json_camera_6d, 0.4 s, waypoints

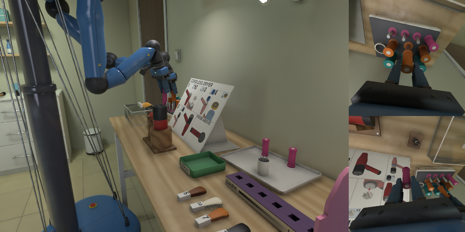R -50 -135 1143, 24 87 44, -64 -19 74, 24. L -3 -158 1405, 27 89 37, -45 -22 86, 31. Base. Camera 377, -3 -96 -26
{"right": {"position": [-0.050, -0.135, 1.143], "rotation": [-0.727, 0.458, -0.511, -0.643, -0.194, 0.741], "gripper": 0.024}, "left": {"position": [-0.003, -0.158, 1.405], "rotation": [-0.849, 0.404, -0.341, -0.452, -0.222, 0.864], "gripper": 0.031}, "base": [0.000, 0.000, 0.000]}

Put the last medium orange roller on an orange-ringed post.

{"right": {"position": [-0.050, -0.136, 1.143], "rotation": [-0.727, 0.458, -0.511, -0.643, -0.194, 0.741], "gripper": 0.021}, "left": {"position": [-0.002, -0.128, 1.413], "rotation": [-0.848, 0.401, -0.348, -0.457, -0.218, 0.862], "gripper": 0.027}, "base": [0.000, 0.000, 0.000]}
